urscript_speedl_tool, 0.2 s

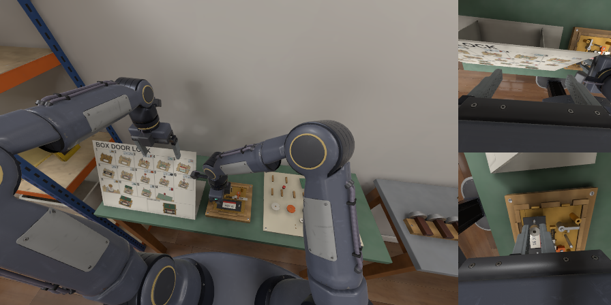R -39 652 331, 0 100 0, 15 0 99, 17. L -233 437 391, 0 100 0, 99 0 -14, 110. Base. Camera 1589, 0 74 67, 100 0 0

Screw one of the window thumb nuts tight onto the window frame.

speedl(in_tool([0.006, -0.002, 0.042, 0.00, 0.00, 0.00]), a=5) # right
rq_move(233) # right
speedl(in_tool([0.000, 0.000, 0.000, 0.00, 0.00, 0.00]), a=5) # left
rq_move(0) # left
set_base([0.000, 0.000, 0.00])
